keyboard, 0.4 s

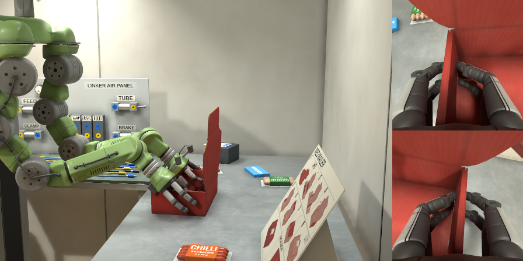R -24 495 1462, 72 67 -16, -5 -17 -98, 5, tips 18 -7 144, 18 14 146, -18 11 142, -18 -22 144. L 18 505 1711, 75 66 -5, -17 11 -98, 5, tips 19 2 143, 18 -19 146, -18 -17 144, -18 9 141. Base. Camera 531, 0 17 98, 100 1 0

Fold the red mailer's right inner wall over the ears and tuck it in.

R> d19 r1 s7 q6 x5 thumb 0 1 0 L> a6 s2 q2 x5 thumb 0 1 0 ring 0 -1 -1 B 0 0 -0.1
